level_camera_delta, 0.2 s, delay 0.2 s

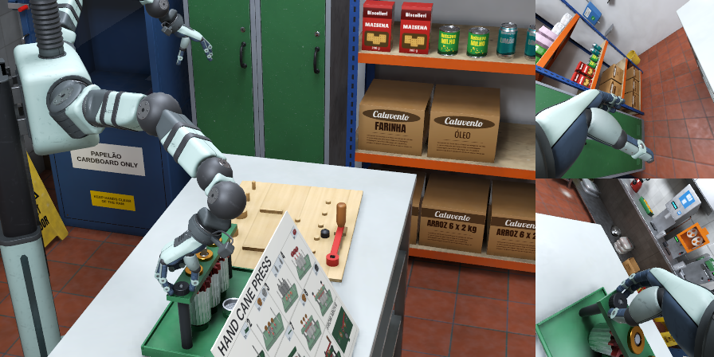R -187 851 1179, 0 100 -1, -100 0 -3, 27, tips 11 18 105, 21 58 106, 5 58 105, -8 35 48. L -245 766 2237, 0 100 0, -93 0 -36, 81, tips 13 10 103, 18 -89 104, 3 -89 105, -11 -90 102. Base. Camera 1013, -1 47 88, 100 3 0

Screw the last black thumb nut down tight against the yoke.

R500499502500501500511t501495499i499507500m500506500r500499505 L500501502 B500500500
